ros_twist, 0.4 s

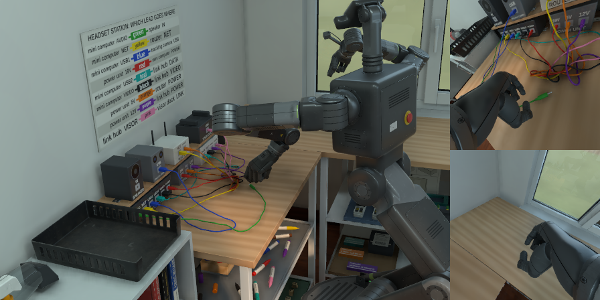R 397 -337 327, 35 21 -91, 52 -85 0, 6, tips 18 32 107, 18 63 107, 7 44 74, -10 40 66, -21 39 59. L 370 180 41, 16 -6 -99, -38 -93 0, 6, tips 18 -32 106, 18 -63 108, 6 -43 74, -10 -40 66, -21 -39 59. Base. Camera -786 1531 907, 65 -66 -38, -73 -68 -6

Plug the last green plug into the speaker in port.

right_twist: {linear: {x: 0.000, y: 0.000, z: 0.000}, angular: {x: 0.00, y: 0.00, z: 0.00}}
right_gripper: {position: 0.006}
right_thumb: {thumb_x: 0.000, thumb_y: 0.000, thumb_z: 0.000}
right_index: {index_x: 0.000, index_y: 0.000, index_z: 0.000}
right_middle: {middle_x: 0.000, middle_y: 0.000, middle_z: 0.000}
right_ring: {ring_x: 0.000, ring_y: 0.000, ring_z: 0.000}
right_little: {little_x: 0.000, little_y: 0.000, little_z: 0.000}
left_twist: {linear: {x: 0.028, y: 0.000, z: -0.070}, angular: {x: 0.00, y: 0.00, z: -0.09}}
left_gripper: {position: 0.007}
left_thumb: {thumb_x: 0.000, thumb_y: 0.000, thumb_z: 0.000}
left_index: {index_x: 0.000, index_y: 0.000, index_z: 0.000}
left_middle: {middle_x: 0.000, middle_y: 0.000, middle_z: 0.000}
left_ring: {ring_x: 0.000, ring_y: 0.000, ring_z: 0.000}
left_little: {little_x: 0.000, little_y: 0.000, little_z: 0.000}
cmd_vel: {linear: {x: 0.000, y: 0.000}, angular: {z: 0.000}}
